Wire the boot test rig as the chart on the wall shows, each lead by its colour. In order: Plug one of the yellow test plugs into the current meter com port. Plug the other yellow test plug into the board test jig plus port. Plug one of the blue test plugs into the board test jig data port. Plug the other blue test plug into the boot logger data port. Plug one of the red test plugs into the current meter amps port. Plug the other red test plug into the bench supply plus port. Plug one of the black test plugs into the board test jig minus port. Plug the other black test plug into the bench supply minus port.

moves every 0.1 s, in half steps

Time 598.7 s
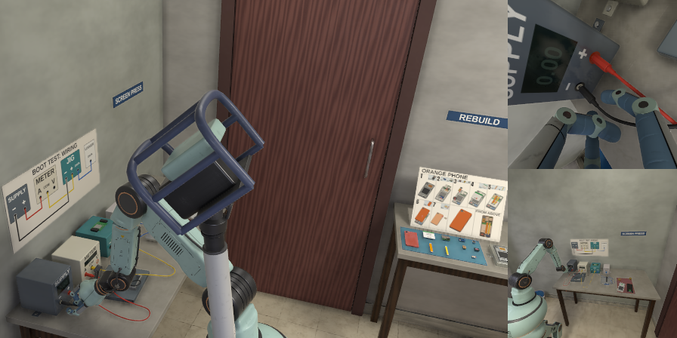C526 R366791556424564512562576481029t500525611i518511647m482510647e434667536

hold
Ri494496500m507496500
Ri487493494m513493494
Ri487493494m513493494
Ri487493493m513493493
Ri488493492m512493492
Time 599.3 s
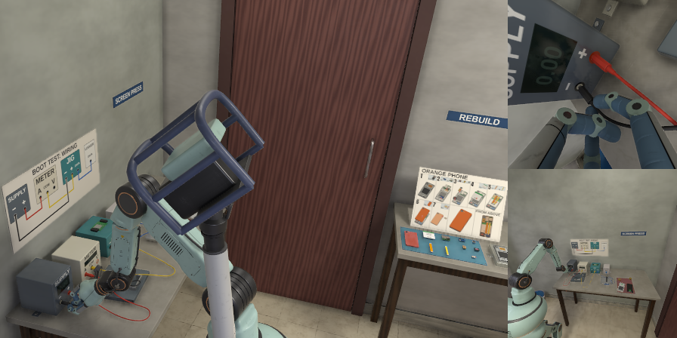C526 R366791556424564512562576481014t500525611i509504643m491504643e433667536

Ri488494492m512494492
Ri488496493m512497493
Rt500500497i488498494
hold
hold
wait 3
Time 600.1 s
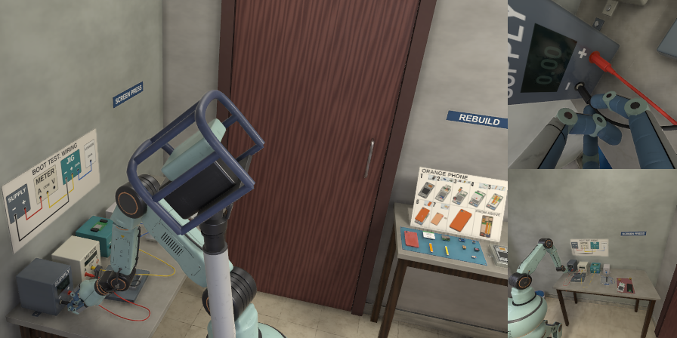C526 R367791556424564512562576481012t500525608i509502642m492501642e434667536

R496502501
R491504501
R487504502
R485502503
R482502502
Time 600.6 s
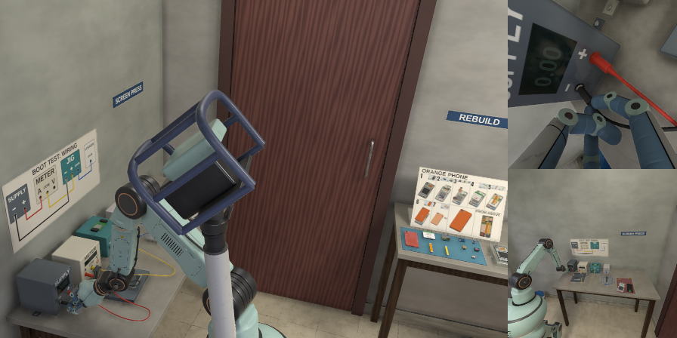C526 R365792556424564512562576481012t500525608i508503642m492502642e433668536

R482502502
R481500504
R479500505t500500499
R479500505
R475502505
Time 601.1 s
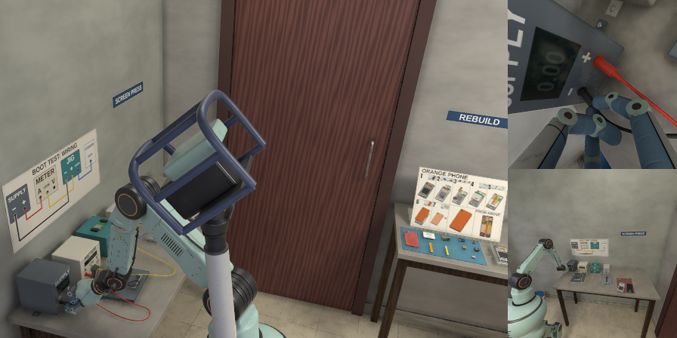C526 R364791557425565512562576481014t500525607i508505642m492505642e433668536

R472502505t500500501
R467502505
R466502507t500500502
hold
R470502506
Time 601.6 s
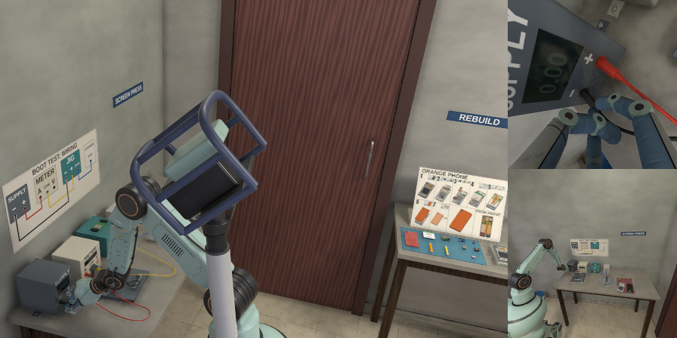C526 R363791557425565512563575481016t500525609i509508642m492508641e433668535

R476504504
R481504504
R485504503
R489504502
R491504501
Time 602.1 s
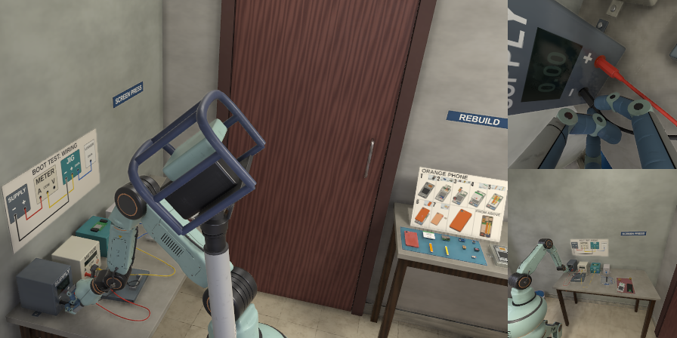C526 R363791557425565512562576481015t500525609i509506642m492506642e433668536

R496502501
R497502499
hold
hold
Rt500500498
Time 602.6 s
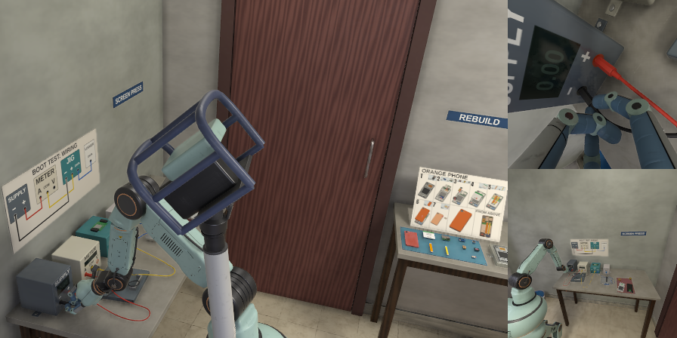C526 R364792556424564512562576481013t500525608i509504642m492504642e433668536

Rt500500497
Ri506503499m494503499
hold
Ri506503499m494503499
Rt500500501i506503499m494503499
Ri508505501m491506502
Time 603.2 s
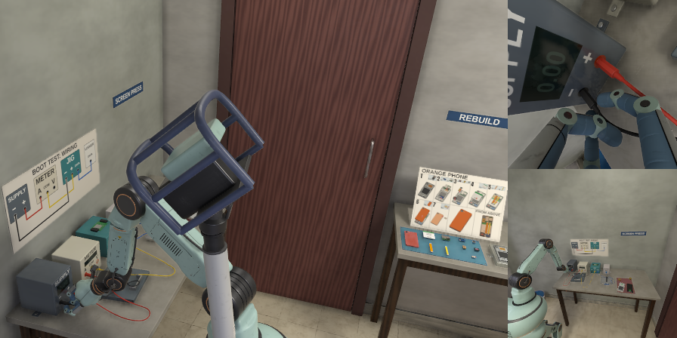C526 R363792557424564512562576481023t500525607i516507641m485507640e432668536

Rt500500502i505504504m494504504
Rt500500502i500501503m500501503
Rt500500502m502499502
Rt500500503i498500502m502500502
hold
Ri501501502m499501502
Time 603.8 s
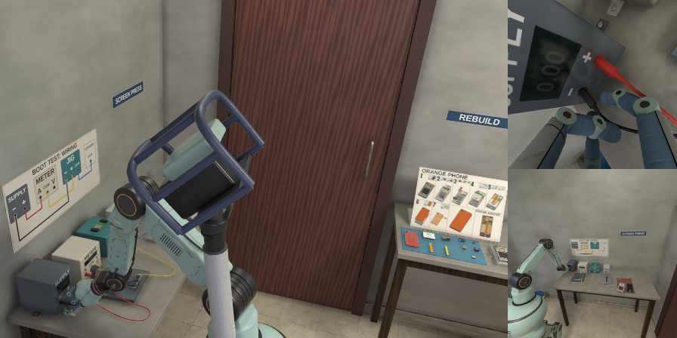C526 R363792557424564512562576481029t500526611i518510646m482510646e432668536

Rm500500501
Ri500500501
R502494499
R506482498
R514464495499498498500
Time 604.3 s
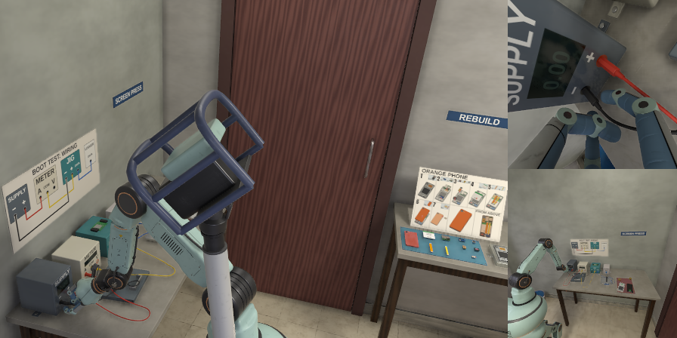C526 R364789556424564512562576481029t500526611i518511647m482510646e433667535

R528440491499494496500
R543424485500492490500
R556414479501488484500
R562412474502486482500
R563416471502484482500
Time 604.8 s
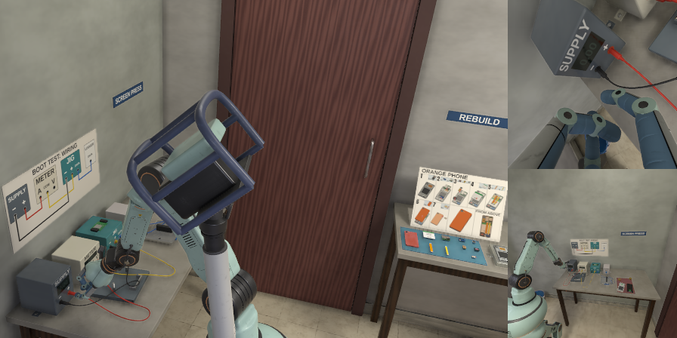C526 R378767551432573505572569489029t500525611i518511647m482510646e452646527

R557424473502486482500
R549438479501488484500
R541450482501490487500
R533462485502492489500
R525472490502494492500
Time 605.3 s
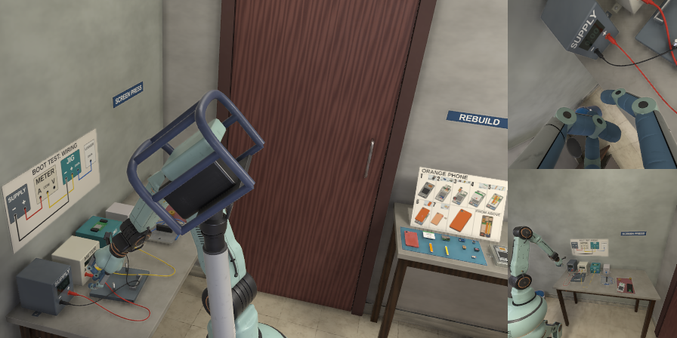C526 R390754546440580501580560497029t500526611i518510647m482510646e471634516

R517480493501496494500
R509488496501496494500
hold
hold
hold
hold
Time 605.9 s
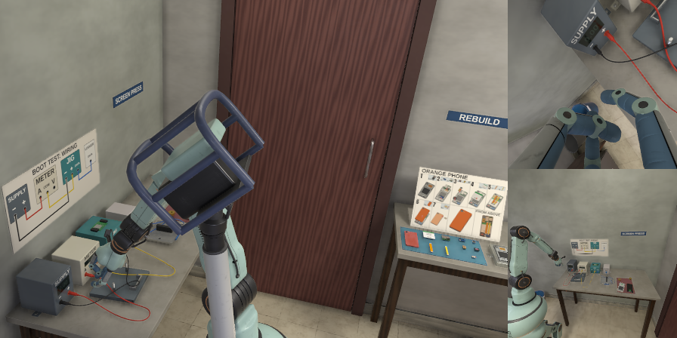C526 R392751545443582500582557500029t500526611i518510647m482510646e475632514

hold
hold
hold
hold
hold
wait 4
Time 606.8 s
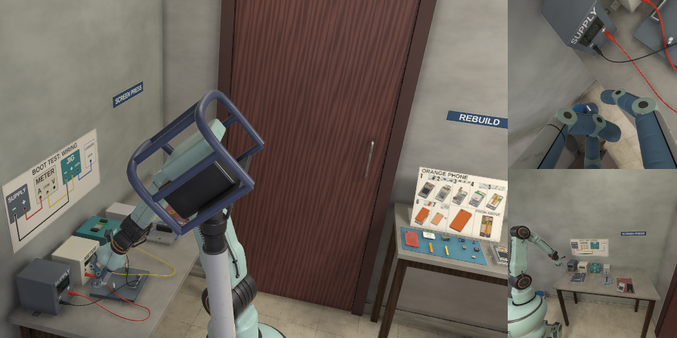C526 R392751545443582500582557500029t500525611i518510647m482510646e475632514

hold
hold
hold
hold
hold
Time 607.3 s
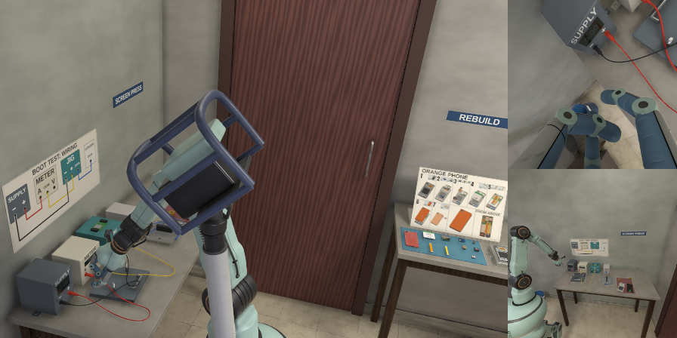C526 R392751545443582500582557500029t500526611i518510647m482510646e475632514

done
